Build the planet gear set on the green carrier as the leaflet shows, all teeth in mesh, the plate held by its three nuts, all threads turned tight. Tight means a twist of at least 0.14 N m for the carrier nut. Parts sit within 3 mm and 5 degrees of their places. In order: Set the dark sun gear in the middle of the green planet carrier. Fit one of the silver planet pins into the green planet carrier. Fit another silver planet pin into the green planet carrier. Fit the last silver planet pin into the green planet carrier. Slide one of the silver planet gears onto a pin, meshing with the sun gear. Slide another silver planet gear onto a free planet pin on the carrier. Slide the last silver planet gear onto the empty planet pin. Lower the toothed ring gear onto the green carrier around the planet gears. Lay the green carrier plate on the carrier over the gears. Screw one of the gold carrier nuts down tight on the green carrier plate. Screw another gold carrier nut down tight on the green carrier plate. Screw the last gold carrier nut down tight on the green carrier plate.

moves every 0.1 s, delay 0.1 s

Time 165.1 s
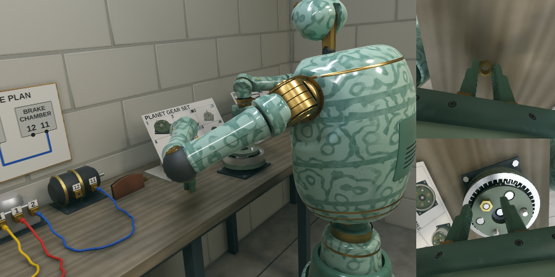C516 R532604613500600500569500428045e602555628 L473625529500600500431500573021e473574456

L542483524500481499500e497495532
L542483524500481499500
L542483524500481499500
L542483524500481499500
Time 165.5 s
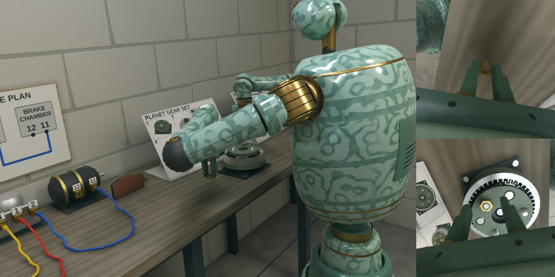C516 R532604613500600500569500428045e602555628 L491618539500600500414500551021e472571470

L542483524500481499500
L541483524500481499500
L540483523500482499500e508484541
L532486518500486499500
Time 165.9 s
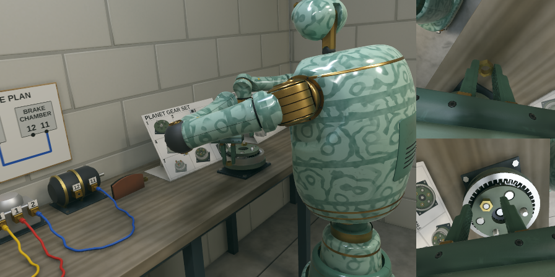C516 R532604613500600500569500428045e602555628 L509611549500600500403500524021e473564487

L522491513500490499500
L511495507
L504498502501498500500
hold
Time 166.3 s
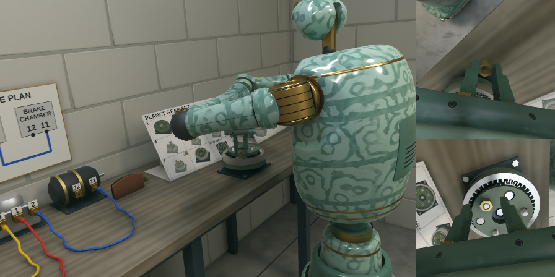C516 R532604613500600500569500428045e602555628 L519607555500600499400500509021e476559498

hold
hold
B502500498
B505500494
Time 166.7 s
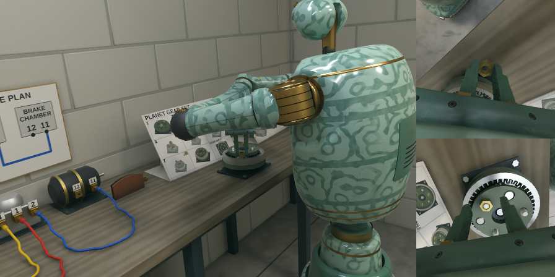C516 R532604613500600500569500428045e602555628 L519607555500600500400500509021e476559498

B509500490
B512500486
B515501483
B518501480
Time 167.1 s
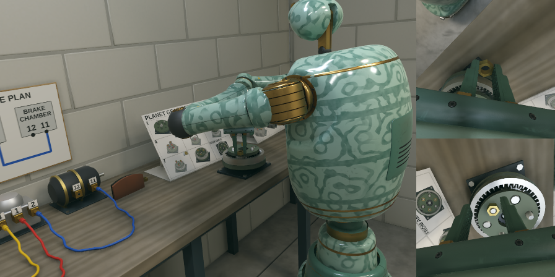C516 R533604618500600500567500426045e603555630 L518607561500600500401500512021e473559504

B520500477
B522500475
B523500473
B523500473
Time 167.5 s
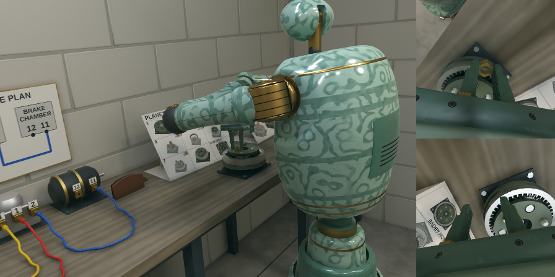C516 R535604628500600500561500421045e606555635 L516607573500600500402500519021e468559518

B524501473
B523501474
B521500476
B519500478
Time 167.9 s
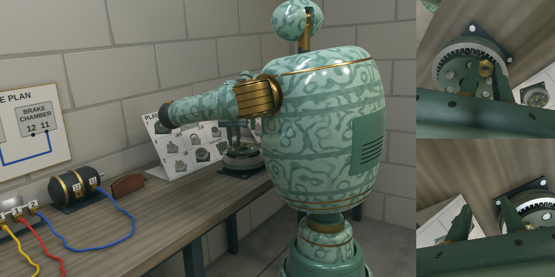C516 R538604640500600500555500416045e609555641 L515607586500600500404500527021e462559535

B517500480
B515500484
B511501488
B508501491
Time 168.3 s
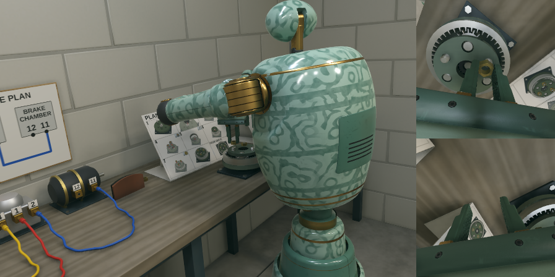C516 R541604648500600500550500413045e612555645 L515607595500600500405500532021e459559548

hold
hold
hold
hold
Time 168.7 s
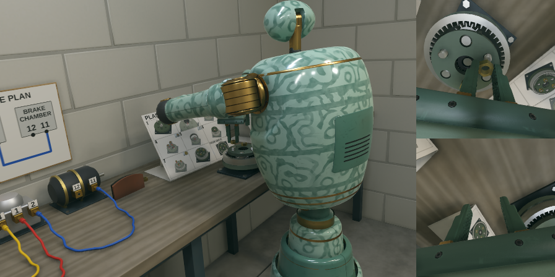C516 R541604649500600500549500413045e613555646 L515607597500600500406500533021e458559552

hold
hold
L498507499
L496513498500500501500
L497512498
